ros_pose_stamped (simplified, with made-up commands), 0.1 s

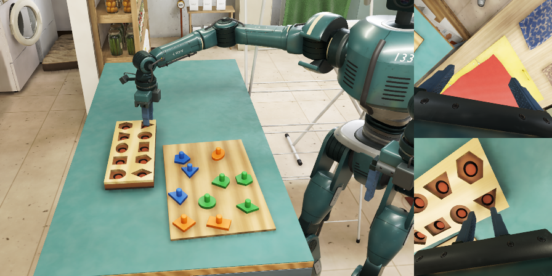R 444 -603 67, 1 -3 -100, -81 -58 1, 30. L 479 254 240, 0 0 -100, 0 100 0, 110. Base. Camera 1133 421 755, -58 -62 -53, -73 69 0
right_pose: {position: {x: 0.4444, y: -0.6030, z: 0.0665}, orientation: {x: 0.889, y: -0.458, z: 0.010, w: 0.010}}
right_gripper: {position: 0.0299}
left_pose: {position: {x: 0.4794, y: 0.2538, z: 0.2397}, orientation: {x: -0.001, y: 1.000, z: 0.000, w: 0.000}}
left_gripper: {position: 0.1100}
base: {forward: 0.0000, left: 0.0000, turn_left: 0.000}

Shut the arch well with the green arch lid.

right_pose: {position: {x: 0.4454, y: -0.5587, z: 0.0675}, orientation: {x: 0.920, y: -0.391, z: 0.036, w: 0.016}}
left_pose: {position: {x: 0.4795, y: 0.2539, z: 0.2396}, orientation: {x: -0.001, y: 1.000, z: 0.000, w: 0.000}}
base: {forward: 0.0001, left: 0.0000, turn_left: 0.000}
